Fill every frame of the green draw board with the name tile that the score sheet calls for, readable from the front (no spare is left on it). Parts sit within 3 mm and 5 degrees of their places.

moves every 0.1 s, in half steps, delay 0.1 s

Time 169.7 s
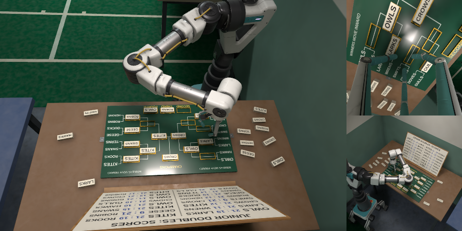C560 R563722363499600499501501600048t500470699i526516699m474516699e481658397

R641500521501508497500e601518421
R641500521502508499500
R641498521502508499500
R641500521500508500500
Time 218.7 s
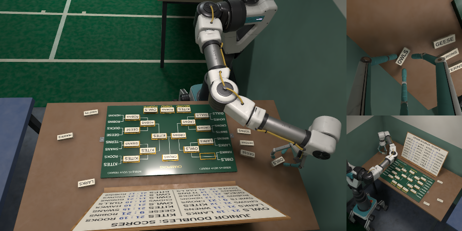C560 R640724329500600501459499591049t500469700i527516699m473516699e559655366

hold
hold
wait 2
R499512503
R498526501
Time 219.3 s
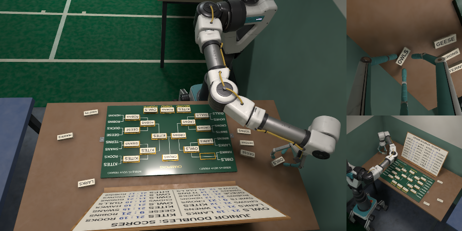C560 R640724329500600500458500591049t500469700i527516699m473516699e559655366

R498534501
R500534500
R501528504
R501520504
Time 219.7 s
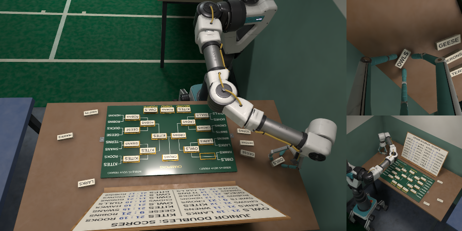C560 R639729328500600500459500591049t500469700i527516699m473516699e559658367

R501512504
hold
hold
hold
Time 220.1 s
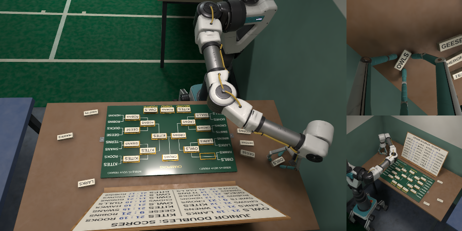C560 R639732328500600500459500591049t500469700i527516699m473516699e559659367

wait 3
Rt500506500i496497500m504498500
Rt500511500i491494500m509495500
Rt500512500i490494500m510494500
Rt500511500i490494500m510494500
Rt500503499i499499499m501499499
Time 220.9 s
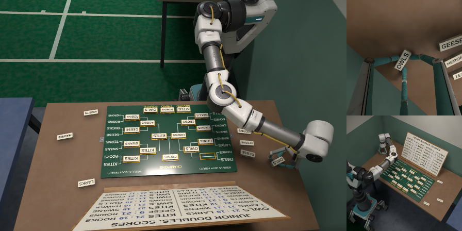C560 R639732328500600500459500591033t500478700i520512700m480512699e559659367

Rt500506497i495495497m504496497
R501492504t500507497i495494497m505494497
R501478504t500509497i493493498m506493498
R491460504500502500500t500509498i494493498
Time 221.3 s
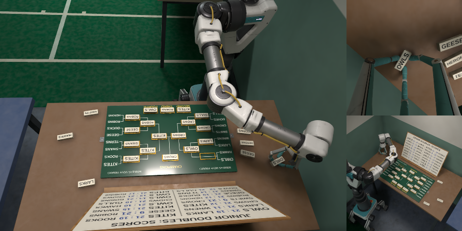C560 R639732328500600500458500591030t500479699i517511699m482512698e559659367

R470448505500504500500i495493498
R438452506500508500500
R403464509500512500500
R379480509500516500500i496493498m503494499
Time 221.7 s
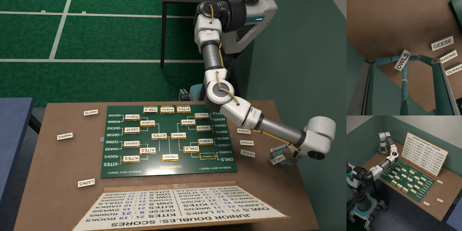C560 R635724329500600500460500592029t500478699i517511699m483511698e554656366

R365492511500518500500
R363498511500518500500
R363500511500518500500
R363500511501518502500
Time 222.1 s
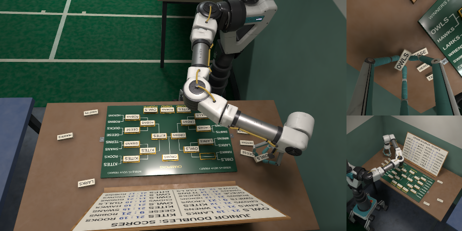C560 R614722330501600499469501595029t500478700i517511699m483511699e533656368

R363500511501518502500e377498542
R363498511501518502500
R363498511500518500500i497492499m502494499
R366498513500518500500
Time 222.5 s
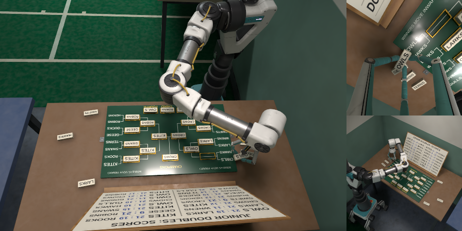C560 R590722331501600499480501598029t500478700i517511699m483511699e512655374

R368500512500518500500
R380500511501516502500
R397500509501514502500
R426504507501510502500
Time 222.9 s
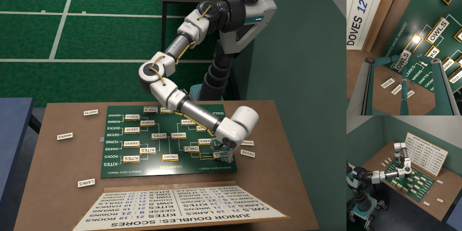C560 R568722333501600498490502599029t500478700i517510699m483511699e494654385

R455512504
R478514504
hold
hold
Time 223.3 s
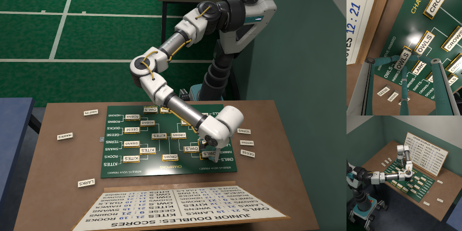C560 R557724333500600499494501600029t500478700i517510699m483511699e487655390

hold
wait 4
R505508502500502500500
R505516502501504502500
R505520502
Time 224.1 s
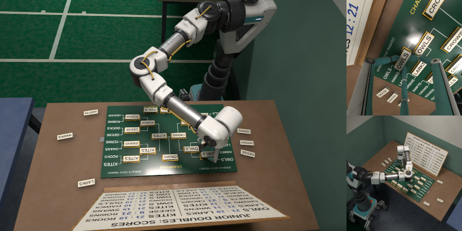C560 R557724334500600499494501600029t500478700i517510699m483511699e487655390

R503518501
R503516501
R501514504
R503510503
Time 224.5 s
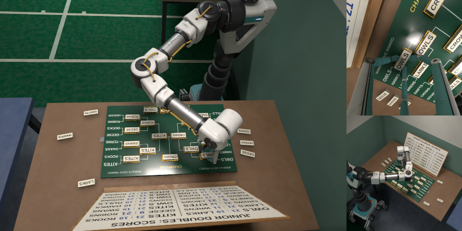C560 R557728333499600499496501600029t500478700i517510699m483511699e488656390

hold
hold
hold
hold
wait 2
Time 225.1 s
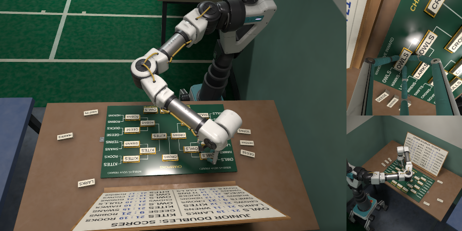C560 R557729333499600499496501600029t500478700i517510699m483511699e488656390

Rt500505499i498497499m501497500
Rt500499500i500500501m500500501
Ri501500500m499500500
R501502504t500499500i502501500m498501500
Rt500499500i503501500m497501500
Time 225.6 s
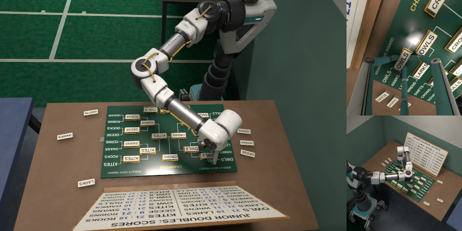C560 R557729333499600499496501600031t500476700i518510699m483511699e488656390

Rt500498500i503502500m496502500
Rt500493499i509505500m490505500
Ri511506501m489505501
Rt500496500i510506501m490505501
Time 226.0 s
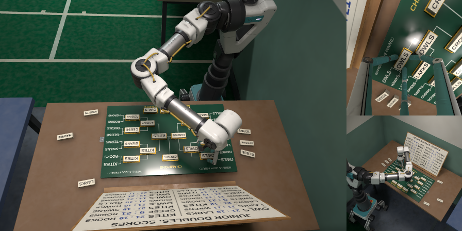C560 R557729333499600499496501600043t500471699i523513699m477514699e488656390

Ri502501500m498500500
Rt500501500i498499500m502499500
hold
hold
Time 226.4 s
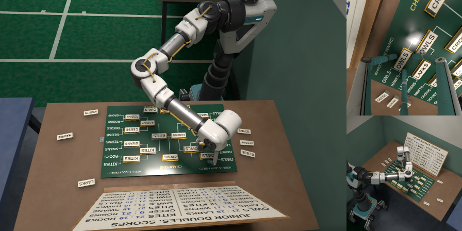C560 R557729334499600499496501600050t500469699i527516699m472516699e488656390

hold
R501484502
R501466504
R502440506
R502420510
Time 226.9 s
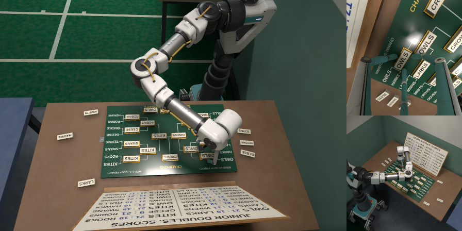C560 R557727333499600499496501600048t500470699i527516700m473516699e488656390

R497396520
R491382538e482458513
R483388568
R476410595
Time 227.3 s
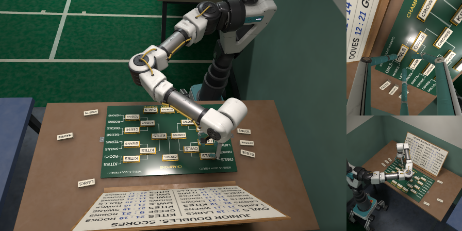C560 R556711336500600499496501600048t500470699i526516700m473516699e487650391

R471444614
R467472622
R471490614
R475498597
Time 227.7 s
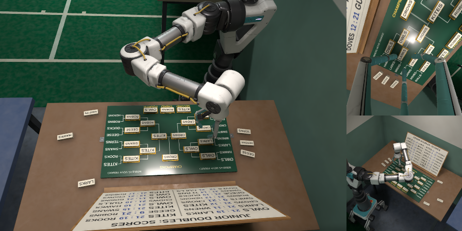C560 R552699353499600498496502600048t500470699i526516700m473516699e478646399

R484500570
R491500549
R496500529
hold
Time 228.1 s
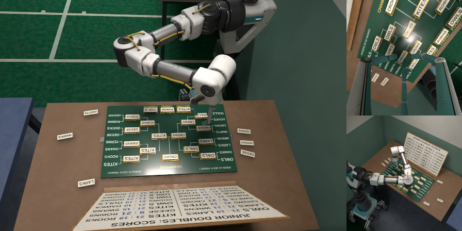C560 R548699366499600498496502600048t500470699i526516700m473516699e472646407

hold
hold
hold
hold
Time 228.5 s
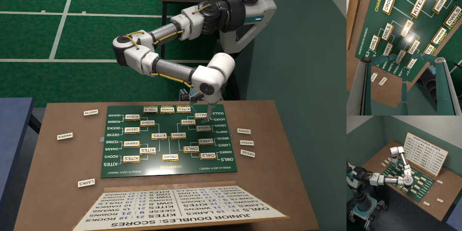C560 R547699368499600499496501600048t500470699i526516700m473516699e471646408

hold
hold
hold
hold
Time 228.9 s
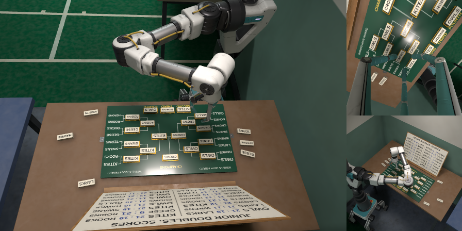C560 R547699368499600499496501600048t500470699i526516700m473516699e471646408

hold
hold
hold
hold
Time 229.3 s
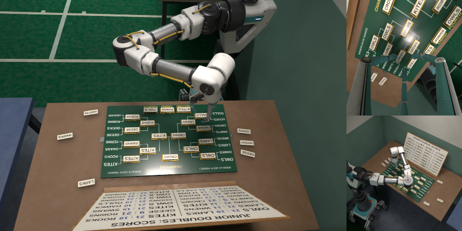C560 R547699368499600499496501600048t500470699i526516700m473516699e471646408

done
